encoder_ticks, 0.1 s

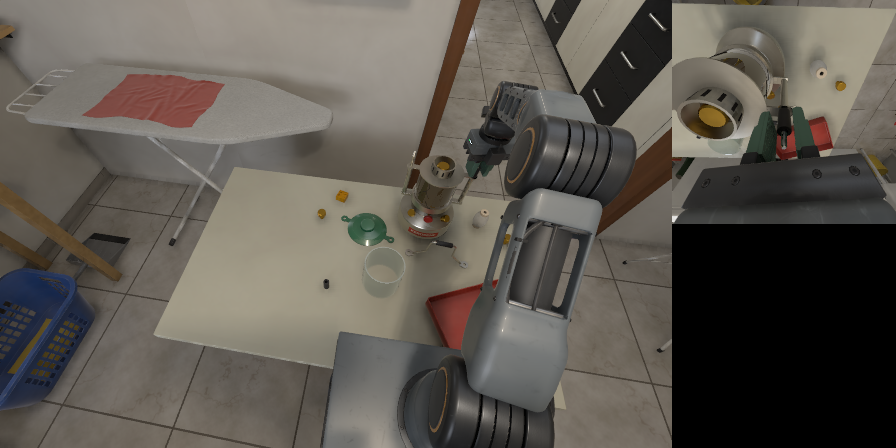R joints 9 45 72 0 63 -20, 614 -91 244, 0 0 -100, 19 -98 0, 23. Torso joints 576. Base. Camera 11 177 812, 56 8 -83, 15 -99 0
2155,2562,2872,2050,2760,1818,23,576,0,0,2048

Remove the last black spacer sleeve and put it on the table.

2155,2562,2872,2050,2760,1818,0,576,0,0,2048
